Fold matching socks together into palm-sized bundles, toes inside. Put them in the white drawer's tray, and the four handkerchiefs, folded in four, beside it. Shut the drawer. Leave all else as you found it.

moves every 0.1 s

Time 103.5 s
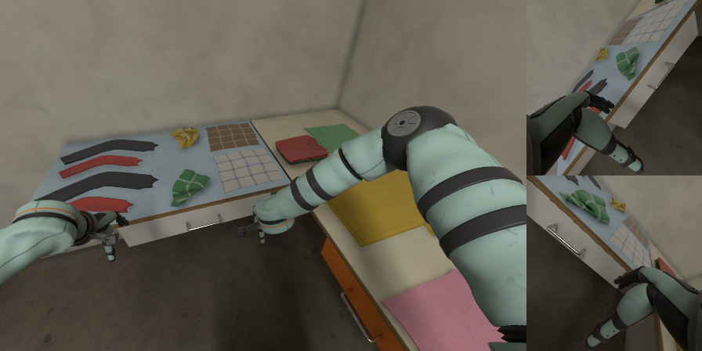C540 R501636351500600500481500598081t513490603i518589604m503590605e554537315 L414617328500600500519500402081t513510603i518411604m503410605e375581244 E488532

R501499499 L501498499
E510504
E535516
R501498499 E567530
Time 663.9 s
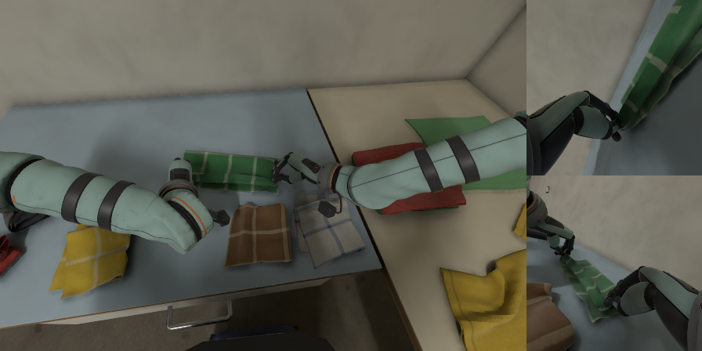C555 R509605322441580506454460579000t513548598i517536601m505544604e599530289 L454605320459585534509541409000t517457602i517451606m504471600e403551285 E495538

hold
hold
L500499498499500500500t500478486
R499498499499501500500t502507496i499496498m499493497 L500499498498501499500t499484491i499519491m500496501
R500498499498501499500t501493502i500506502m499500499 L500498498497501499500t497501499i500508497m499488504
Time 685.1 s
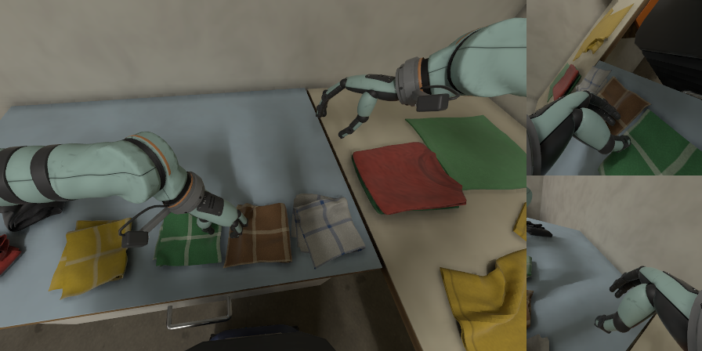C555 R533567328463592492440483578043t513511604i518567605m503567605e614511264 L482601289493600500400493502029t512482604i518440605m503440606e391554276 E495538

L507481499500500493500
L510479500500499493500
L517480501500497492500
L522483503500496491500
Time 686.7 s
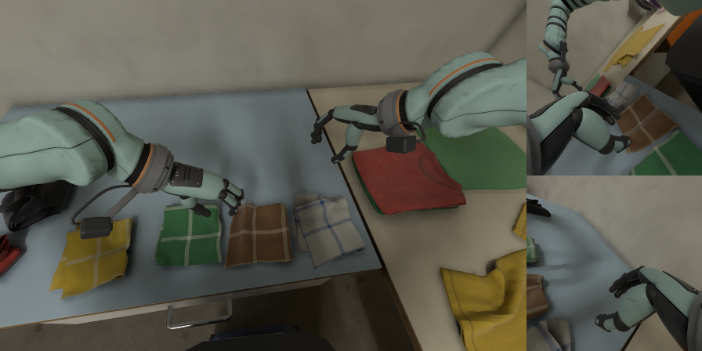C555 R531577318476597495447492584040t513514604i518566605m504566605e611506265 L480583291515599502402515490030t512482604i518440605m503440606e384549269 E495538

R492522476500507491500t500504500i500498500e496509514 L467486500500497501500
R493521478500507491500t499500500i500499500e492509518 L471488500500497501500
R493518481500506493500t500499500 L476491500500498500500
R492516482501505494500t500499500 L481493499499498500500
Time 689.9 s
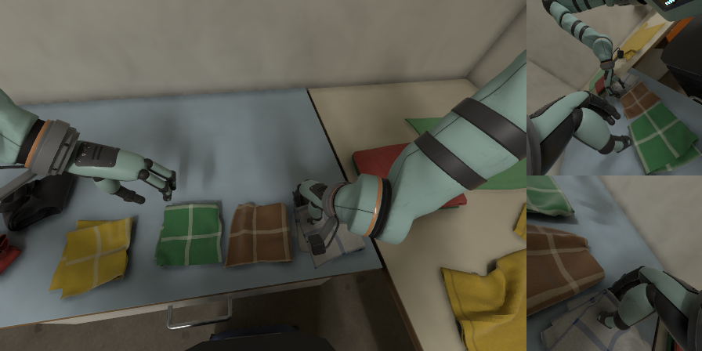C555 R524605301501600498461502592029t513519604i517561605m504562605e573499287 L457576293514599502402514483030t512482604i518440605m503440606e370539246 E495538

R501498499t500500501i500499500m500499500
Rt500500501i500499500
R500499500t500506499i500495500m500497500e505505502
R500499500t500501499i500499500
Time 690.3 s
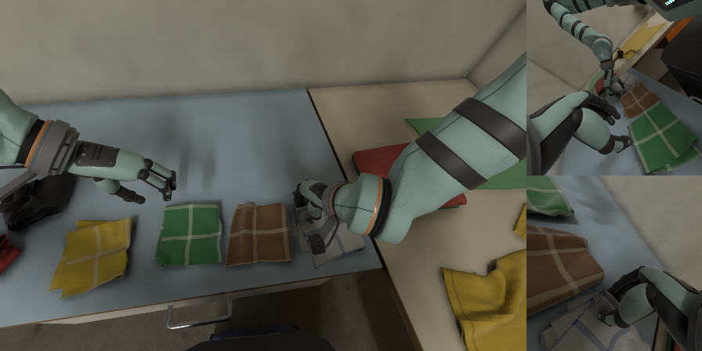C555 R524605301501600498461502592026t513521604i517558605m504561605e575499287 L457576293514599502402514483030t512482604i518440605m503440606e370539247 E495538

Rt500499500
hold
hold
Rt500506499i500496500m500499500e504504502
R500499500t500501500i500500501m500500501
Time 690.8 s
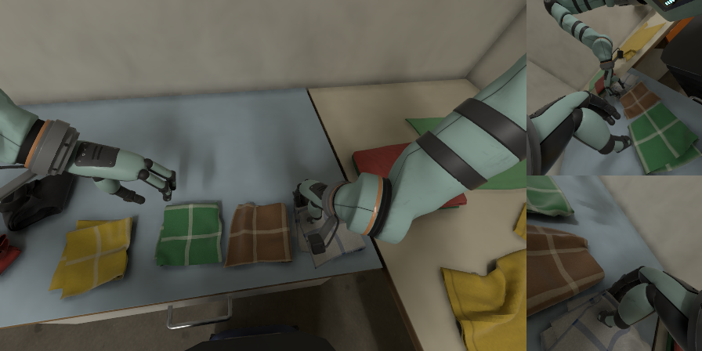C555 R524605301501600498461502592027t513520604i518559605m504559605e576500287 L457576293514599502402514483030t512482604i518440605m503440606e370539247 E495538

Rt500504499i500498500m500499500
Rt501509498i500495498m500496499
Rt501515496i500490497m500494498
Rt502518494i500489496m500493498e504504501
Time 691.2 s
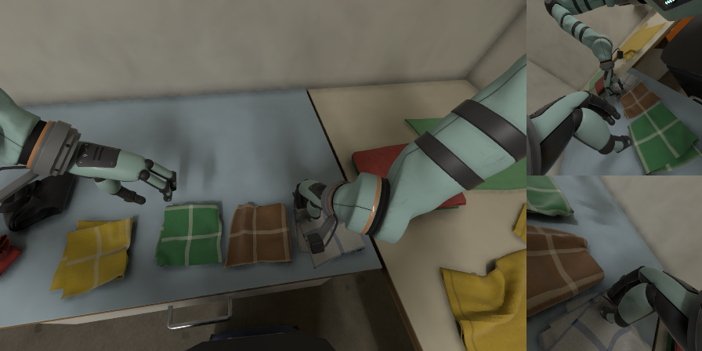C555 R524605301501600498461502592014t513528603i517553604m504556604e576501287 L457576293514599502402514483030t512482604i518440605m503440606e370539247 E495538

Rt501515495i500491498m500494499
R501499500t501513495i500491498m500494499e507506502
R500498501t501509497i499493498m500496499e508507502
Rt501507498i499493498
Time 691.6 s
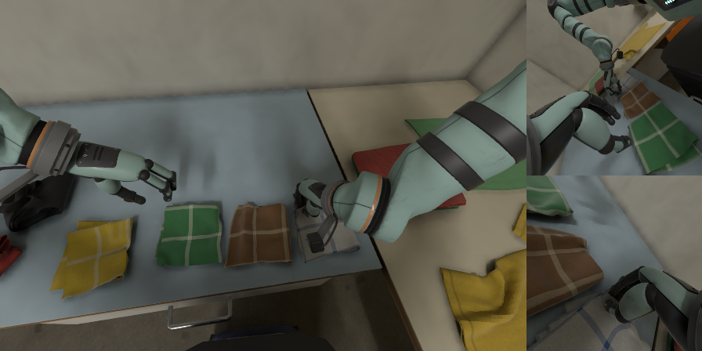C555 R524605302501600498461502592000t514537601i518549604m504551603e579503288 L457576293514599502402514483030t512482604i518440605m503440606e370539247 E495538

Rt500504499i499495499m500498500
Rt500501500i500496499m500499500
Ri500497499
Rt500501500i500496499m500498500e504506501
R500499500t501507498i500493498m500496499
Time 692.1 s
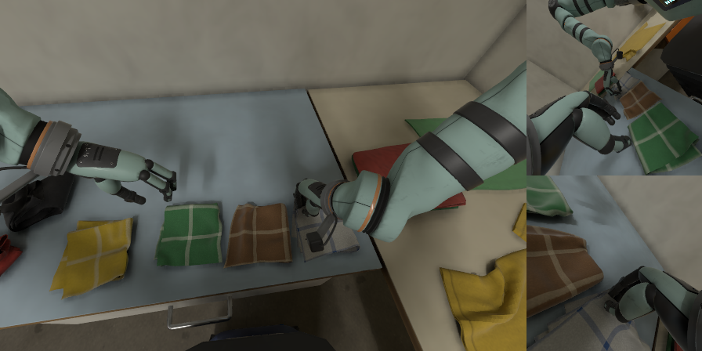C555 R524605302501600498461502592001t513536602i517549604m504550604e580504288 L457576293514599502402514483030t512482604i518440605m503440606e370539247 E495538

Rt501510496i500492497e507508502
Rt501510496i500492497m500496499
Rt501508497i500492497
Rt501506498i500493498m500497499
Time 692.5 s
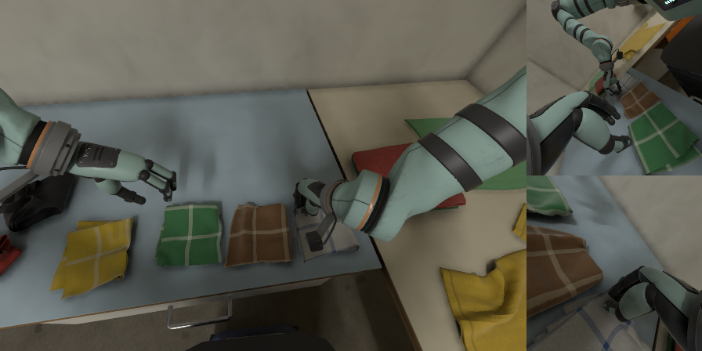C555 R524605302501600498461502592000t514536602i518549604m503549604e582506288 L457576293514599502402514483030t512482604i518440605m503440606e370539247 E495538

Rt501512495i499490496m500495498
R500498500t501514494i499488496m500494498
Rt502521489i499484492m500492496e505506501
R500499500t503523487i499481491m501491496
Rt503524487e505508502
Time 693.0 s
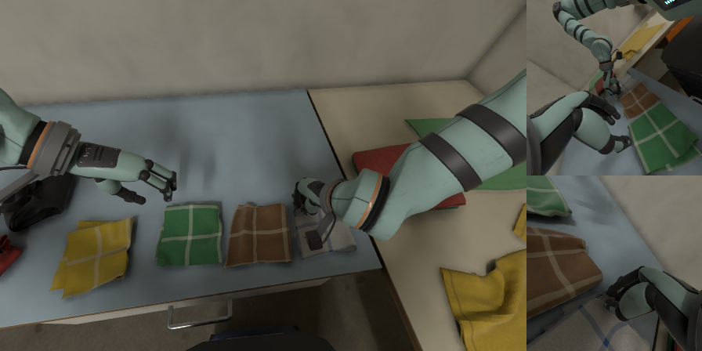C555 R523605303501600498461502592000t513538601i521547604m503546603e583507289 L457576293514599502402514483030t512482604i518440605m503440606e370539247 E495538

hold
Ri497482491
Rt504522487i497481491m500492496
hold
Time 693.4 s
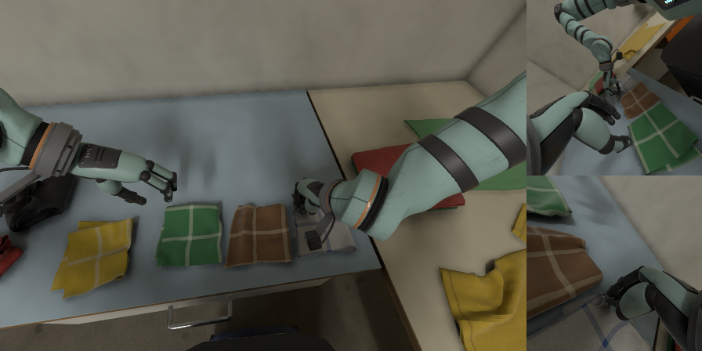C555 R523606303501600498461502592000t513539601i519548605m503546604e584508289 L457577294514599502402514483030t512482604i518440605m503440606e370540247 E495538

hold
R501496501499502500500t504523487
R501492502498503499500e501497497
R500491503496503498500e501495496
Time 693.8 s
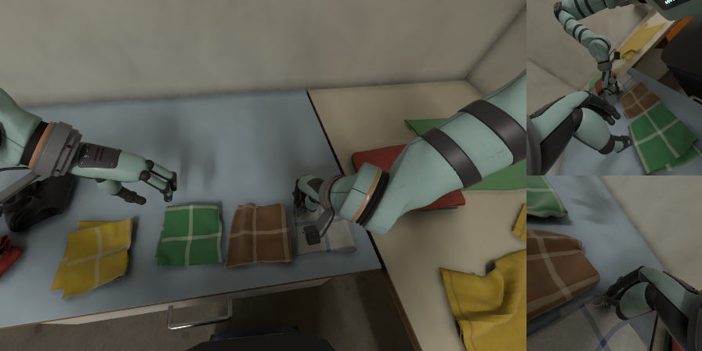C555 R524604304502600495464505593000t513539602i520547605m503546604e585507288 L457576293514599502402514483030t512482604i518440605m503440606e370539247 E495538

R500491505495503498500i496480490m501491496e499493496
R500494506495504498500e497495498
R500496507494505498500e496497500
R500498507493505498500m502491496e495498501
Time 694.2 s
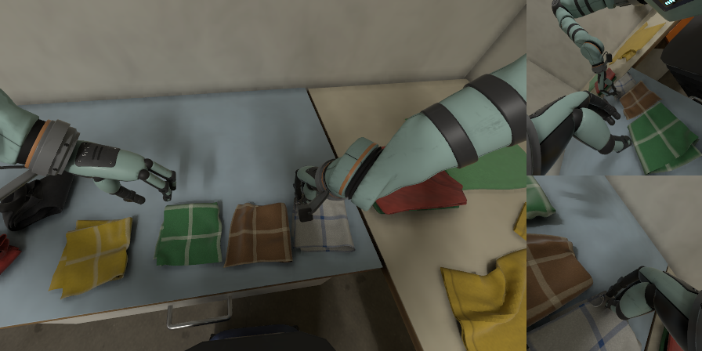C555 R524601306504599486470515594000t512539602i519547605m502546604e584504287 L457576293514599502402514483030t512482604i518440605m503440606e370539247 E495538

R499498508493504498500t505524486e494499502
R499499508493504498500e497504504
R499499507493504498500e499507505
R500502507492504498500e497508506
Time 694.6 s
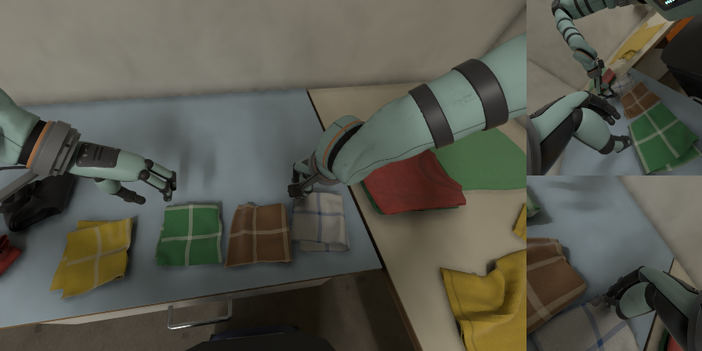C555 R523602310506596474477527594000t513539602i519547605m503546604e583505288 L457576293514599502402514483030t512482604i518440605m503440606e370539247 E495538

R500504507492504498500e493505506
R501504506493504498500
R501502504494503498500
R501501501496502499500
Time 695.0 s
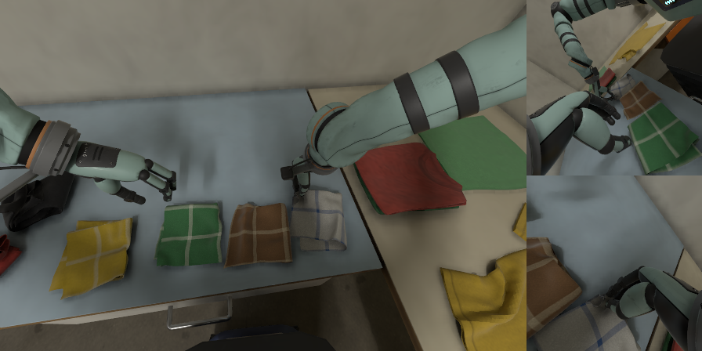C555 R523604312507593464483537591000t513539602i519547605m503546604e580507290 L457576293514599502402514483030t512482604i518440605m503440606e370539246 E495538

hold
hold
hold
R502499497502498500500
R503500494503497501500
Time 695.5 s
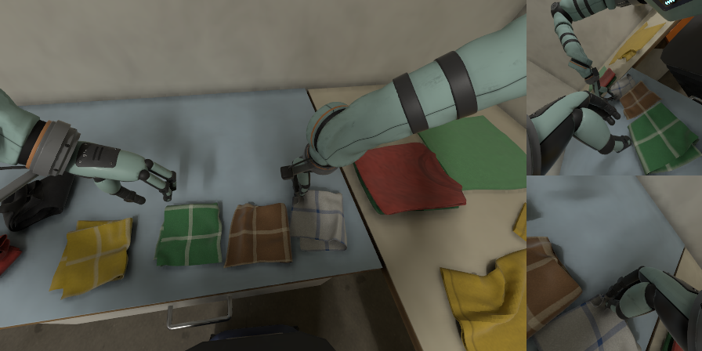C555 R523604311508593464482537591000t513539602i519547605m503546604e580507290 L457576293514599502402514483030t512482604i518440605m503440606e370539246 E495538

R502500494503498501500t503517491i497484493m501493497
R501499497503499501500t501502499i498494498m501499500
R501498498503499501500t500492502i499501500m500503501
Rt501489503i500502500m500504501
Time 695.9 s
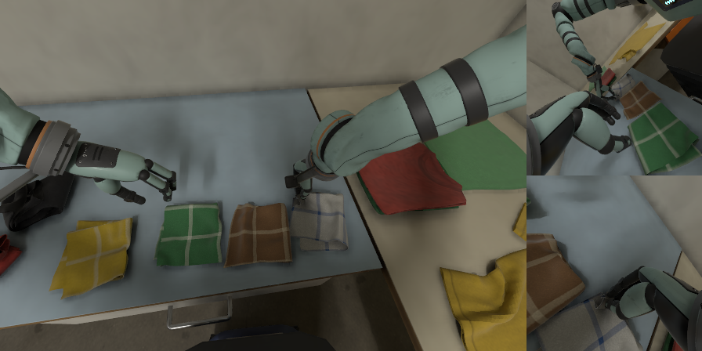C555 R524604310507595469479532592000t513537602i518548605m503546605e582507289 L457576293514599502402514483030t512482604i518440605m503440606e370539247 E495538

R500499500502500500500t500487503i500503500m500506501
R500498500503500501500t500491502i500503500m500505501
R501498499503500501500t500495500i500504500m500505500
R501498500t500499500i500502500m500502500
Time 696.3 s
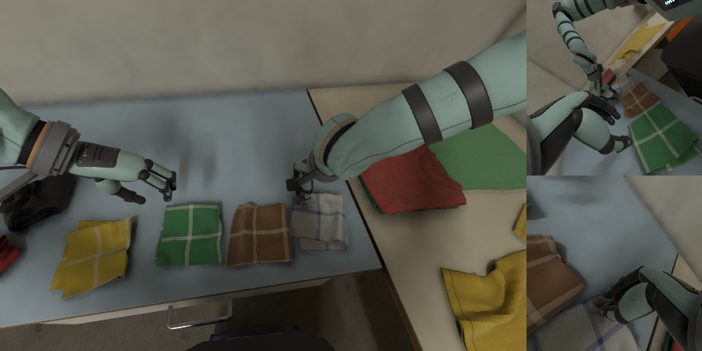C555 R524604311506596472479528594014t513526605i518552605m503553606e582507289 L457576293514599502402514483030t512482604i518440605m503440606e370539247 E495538

R500498500502500500500t500498499i500504500m500503499
R500498500503500501500i500502500m500501500
R500498501503500501500t500496500i500504500m500504500
R500498501503500501500t500497500i500502500m500502500
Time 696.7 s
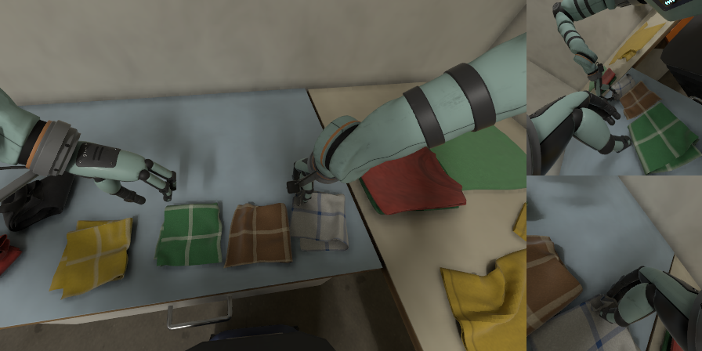C555 R524604311505597476479525595019t513524604i518555605m503555605e583507289 L457576293514599502402514483030t512482604i518440605m503440606e370539247 E495538

R501498501503500501500t500496500i500504500m500504500
R501497501503500501500i500502500m500502500
R501496503504499501500t500497500i500503500m500503500
R501494505505499501500i500502500m500502500
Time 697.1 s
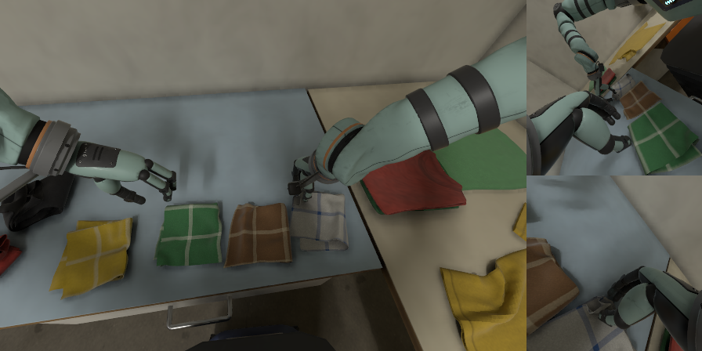C555 R524603313504598481478520596026t512520604i518558605m503558605e584507289 L457576293514599502402514483030t512482604i518440605m503440606e370539247 E495538

R501493505505498501500t500498500i500502500m500502500
R502491505504497502500
R504486505503497503500
R505481505502496504500
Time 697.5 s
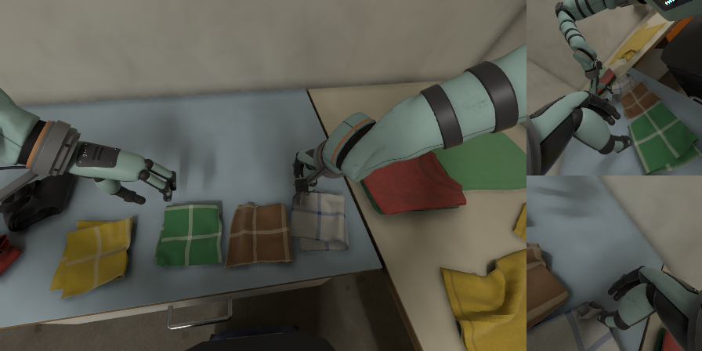C555 R524599316502599487474513596029t512518604i518560605m503560605e588507286 L457576293514599502402514483030t512482604i518440605m503440606e370539246 E495538

R507478505501495504500
R509476506500495504500e523500485
R511474508499494504500e525503484
R514473510499493504500e523500482
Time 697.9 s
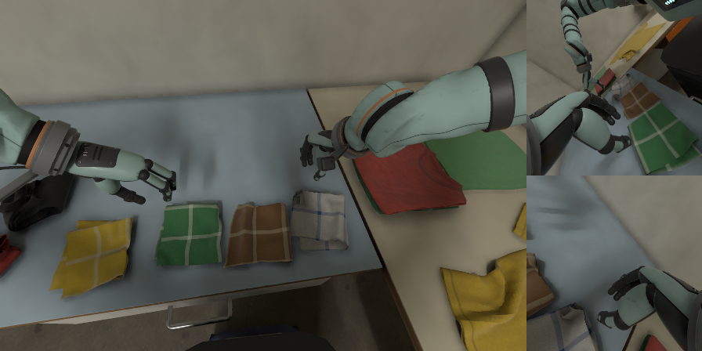C555 R528589319497599487465511593030t512518604i518560605m503560605e598506279 L457576293514599502402514483030t512482604i518440605m503440606e370539247 E495538

R517471511498492505500
R518470511498492505500
R516474510498493505500
R512482507498493504500
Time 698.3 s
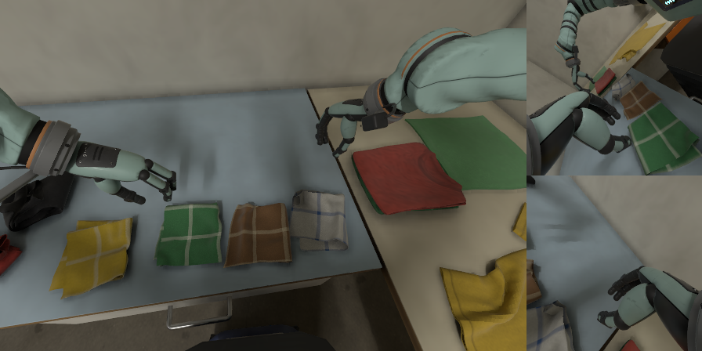C555 R535577324491598484454510588030t512518604i518560605m503560605e607507271 L457576293514599502402514483030t512482604i518440605m503440606e370539247 E495538

R507490503
hold
hold
hold
